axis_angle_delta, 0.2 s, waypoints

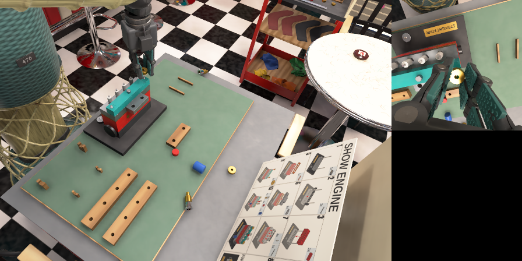R 539 163 200, 1 1 -100, 44 90 1, 21. Base. Camera 970 -283 724, -27 54 -80, 82 56 10

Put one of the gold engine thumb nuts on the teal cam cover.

position: 0.0 0.0 -0.7; rotation: -0.06 1.00 -0.08 0.3; gripper: 0.0
base: 0.0 0.0 0.0
